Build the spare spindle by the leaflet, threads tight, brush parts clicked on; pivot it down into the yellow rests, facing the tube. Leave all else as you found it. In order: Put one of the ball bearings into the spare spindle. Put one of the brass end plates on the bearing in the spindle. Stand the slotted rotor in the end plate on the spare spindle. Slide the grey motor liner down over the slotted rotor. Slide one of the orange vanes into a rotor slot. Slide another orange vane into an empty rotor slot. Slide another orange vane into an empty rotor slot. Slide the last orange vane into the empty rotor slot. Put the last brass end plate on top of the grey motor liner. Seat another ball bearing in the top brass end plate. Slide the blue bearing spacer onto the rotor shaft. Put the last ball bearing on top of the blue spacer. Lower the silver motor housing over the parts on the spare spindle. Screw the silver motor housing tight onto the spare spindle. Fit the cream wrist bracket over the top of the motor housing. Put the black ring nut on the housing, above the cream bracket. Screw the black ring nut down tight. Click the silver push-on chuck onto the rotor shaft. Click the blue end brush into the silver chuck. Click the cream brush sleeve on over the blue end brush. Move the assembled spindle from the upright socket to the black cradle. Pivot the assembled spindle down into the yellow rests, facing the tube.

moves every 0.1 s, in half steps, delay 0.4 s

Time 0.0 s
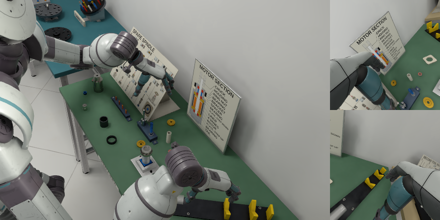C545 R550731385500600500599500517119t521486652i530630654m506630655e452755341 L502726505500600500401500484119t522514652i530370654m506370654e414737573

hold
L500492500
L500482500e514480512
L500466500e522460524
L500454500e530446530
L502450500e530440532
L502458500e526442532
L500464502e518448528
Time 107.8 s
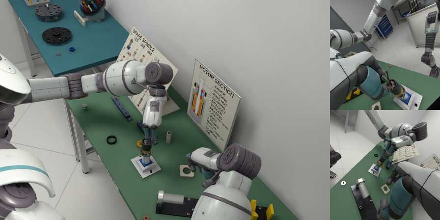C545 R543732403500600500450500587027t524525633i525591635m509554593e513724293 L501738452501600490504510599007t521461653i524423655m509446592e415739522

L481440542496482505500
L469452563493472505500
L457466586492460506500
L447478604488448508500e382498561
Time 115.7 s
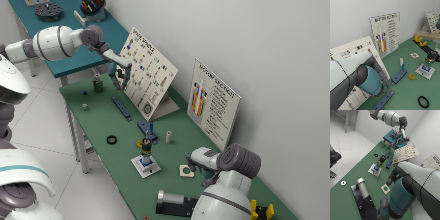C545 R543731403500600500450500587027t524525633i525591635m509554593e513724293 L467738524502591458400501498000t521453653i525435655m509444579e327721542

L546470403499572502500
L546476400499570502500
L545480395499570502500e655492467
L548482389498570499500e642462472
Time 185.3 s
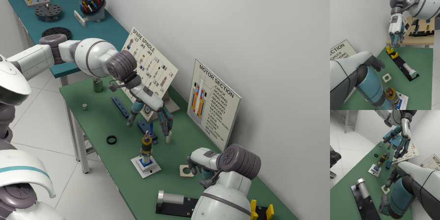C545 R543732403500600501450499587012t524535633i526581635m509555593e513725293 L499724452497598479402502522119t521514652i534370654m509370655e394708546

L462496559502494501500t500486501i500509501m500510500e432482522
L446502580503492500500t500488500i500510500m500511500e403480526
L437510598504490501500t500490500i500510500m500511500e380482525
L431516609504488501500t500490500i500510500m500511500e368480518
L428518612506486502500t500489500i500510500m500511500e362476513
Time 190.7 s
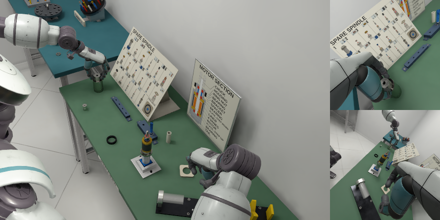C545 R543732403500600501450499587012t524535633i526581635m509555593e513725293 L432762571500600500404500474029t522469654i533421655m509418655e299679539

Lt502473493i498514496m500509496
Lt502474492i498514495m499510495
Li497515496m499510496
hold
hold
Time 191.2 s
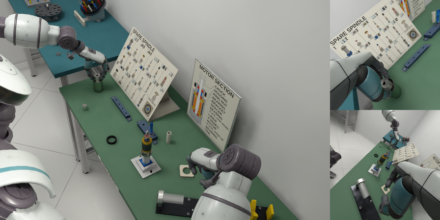C545 R543732403500600501450499587012t524535633i526581635m509555593e513725293 L432762571500600500404500474026t522469654i534423655m509421655e299679539

L500482500
L501464498
L507438488t503474492i498516494m500511495
L515416476502502501500t504471491i497518493m500513494
L524406458502506501500t504468490i497519493m500514494
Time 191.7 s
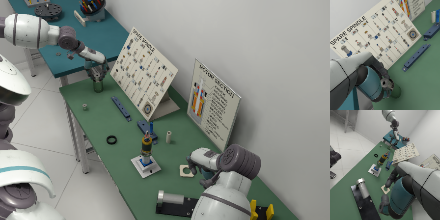C545 R543732402500600501450499587012t524535633i526581635m509555593e513725293 L432762571501600500403500474023t521467653i534424656m508422654e299679539

L533406442500508500500t504467489m499515494
L543410426498510499500i497519493
L550414417500510500500
L555420408500512500500
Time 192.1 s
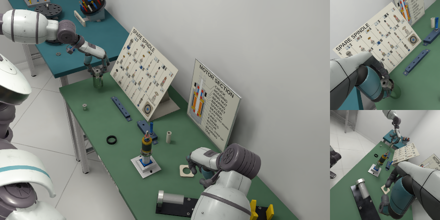C545 R543732403500600500450499587012t524535633i526581635m509555593e513725293 L433751569500600500403500474023t521466653i534424655m509422654e298677538

Re500500500 L558426402499512502500e555528527
L557432399497514500500
L562430390499516502500
L563436389500516500500
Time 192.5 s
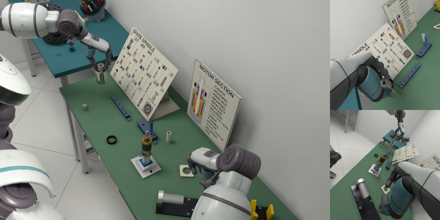C545 R543732403500600500450499587012t524535633i526581635m509555593e513725293 L441733554501600500402501481022t521466653i535424655m509422654e301678540

L562444393500514500500t505466488
L564448392497514500500e612524531
L564452392497514500500e619514526
L562456390500514500500
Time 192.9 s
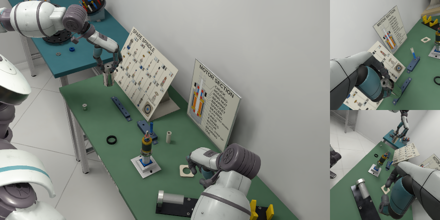C545 R543731403500600500450500587012t524535633i526581635m509555593e513725293 L453718533500600500400500491022t521466653i535425655m509422655e315684546

L562458388500514500500
L563464389500514500500
L563466389498514499500e640496494
L565472387498514499500e638494487
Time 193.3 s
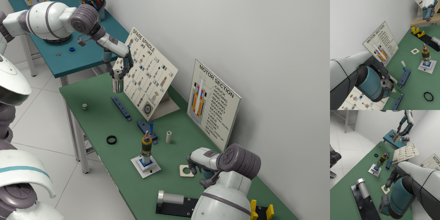C545 R543732403500600500450500587012t524535633i526581635m509555593e513725293 L467708510500600500400500501022t521466653i535425655m508422655e339689552

L563478386500512500500e640492478
L561488389500510500500e628492474
L556496398498510499500
L547510415498508499500
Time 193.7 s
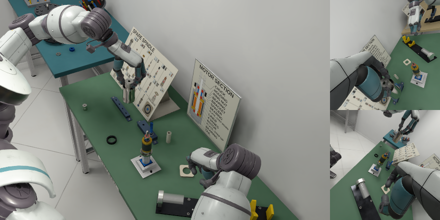C545 R543732403500600500450500587012t524535633i526581635m509555593e513725293 L480700487500600500401500511022t521466653i535424655m508422655e369691553

L536522434498506499500
L522540461
L509554479
L501562493
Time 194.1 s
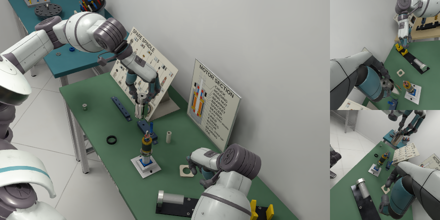C545 R543732402500600500450500587012t524535633i526581635m509555593e513725293 L493698463500600500402500519022t521466653i535424655m508422655e397689548

L498562499t506467489i495520493m500515493e483532502
L499548502e481522505
L497532500
L498514499
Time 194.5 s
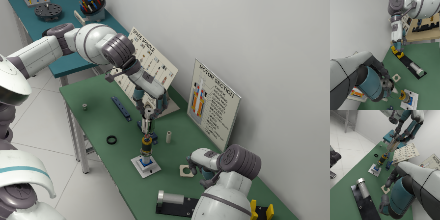C545 R543732402500600500450499587012t524535633i526581635m509555593e513725293 L499706453500600499402500522022t521466653i535424655m508422655e406694544

L500502500
hold
hold
hold
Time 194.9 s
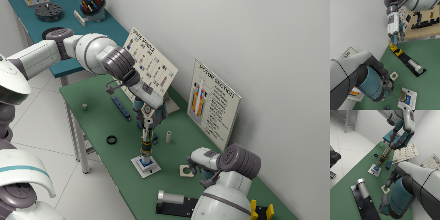C545 R543732403500600501450499587012t524535633i526581635m509555593e513725293 L499717453500600499402500522023t523467653i534424656m509423654e403700544

L496498499498500499500
L493500499495500496500
L494502501t503466488i497520492m499513494
L496502499
L498502499
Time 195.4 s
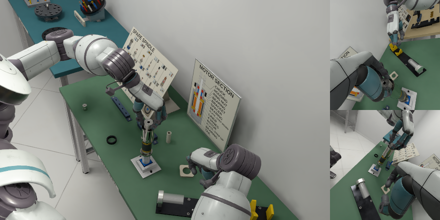C545 R543732403500600501450499587012t524535633i526581635m509555593e513725293 L499718453500600499402500522023t523467653i534424656m509423654e403701544

L498502499
L500500500
L500500500
L500504500
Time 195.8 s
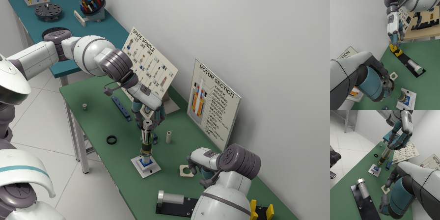C545 R543732403500600501450499587012t524535633i526581635m509555593e513725293 L498719453502600497402503522022t523467653i535424655m509423654e401702544

L498508499
L498508499
L500508500
L499508502
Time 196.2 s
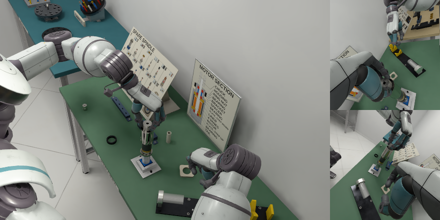C545 R543732403500600501450499587012t524535633i526581635m509555593e513725293 L498720453502600497402502522022t523467653i535424655m509423654e400703544

L499508502
L498508499
L498508499
L500508500
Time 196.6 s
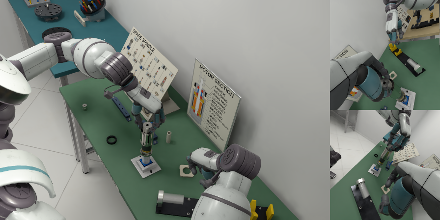C545 R543732403500600501450499587012t524535633i526581635m509555593e513725293 L498722453502600497402503522022t523467653i535424655m509423654e400704544

L500508500
L500508500
L500508500
L500508500
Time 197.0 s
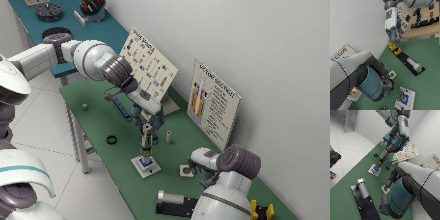C545 R543732403500600501450499587012t524535633i526581635m509555593e513725293 L498725453502600497402502522022t523467653i535424655m509423654e399706544

L498508499
L498508499
L500508500
L499508502
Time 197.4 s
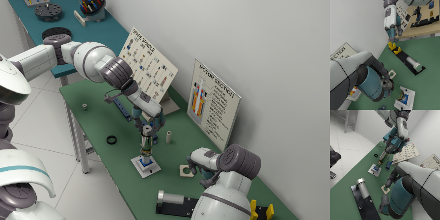C545 R543732403500600501450499587012t524535633i526581635m509555593e513725293 L498727453502600497402502522022t523467653i535424655m509423654e398707544

L499508502
L498506499
L498508499
L498508499
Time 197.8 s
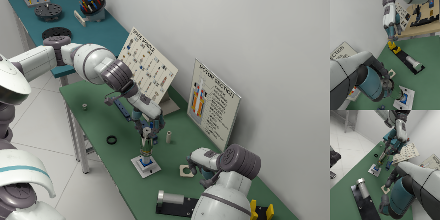C545 R543732403500600501450499587012t524535633i526581635m509555593e513725293 L498730453502600497402502522022t523467653i535424655m509423654e398709544

L500508500t502467488
L500506500
L500504500
hold
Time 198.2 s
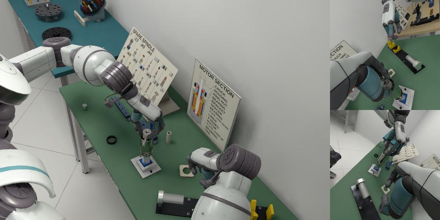C545 R543732403500600501450499587012t524535633i526581635m509555593e513725293 L498732453502600497402503522022t523466653i535424655m509423654e397710544

L498500499
L498502499
L500502500
L500502500
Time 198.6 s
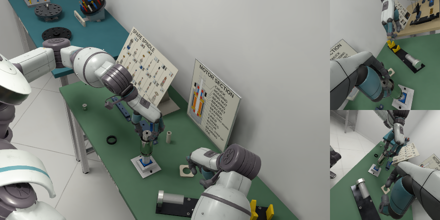C545 R543732403500600501450499587012t524535633i526581635m509555593e513725293 L498734453502600497402502522022t522466653i535424655m509422654e397711544

hold
L500496500
hold
hold
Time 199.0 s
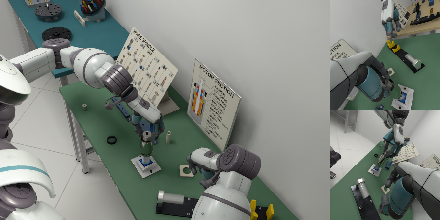C545 R543732403500600501450499587012t524535633i526581635m509555593e513725293 L498735453502600497402503522022t522466653i535424655m509422654e396712544

Lt504467489
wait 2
L499498502500502500500
L499498502500520500500t504472491i496518493m499512494
L500498500498540499500t503475493i496516494m499510496e485488508
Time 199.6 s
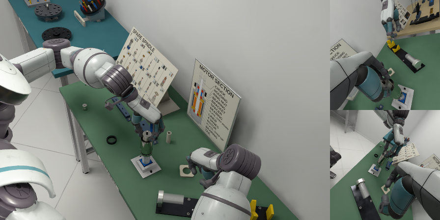C545 R543732403500600501450499587012t524535633i526581635m509555593e513725293 L498735453502600497402502522022t522466653i535424655m509422654e397712544

L500498500498560499500t503478494i496515495m499509496e487478510
L499498502500574500500t502480495i497514495m500507497
L500498500497582500500t502482495i497513495
L501498498497584500500t501482496i498513496m500506498
L501498498497580500500t501483496i498512496
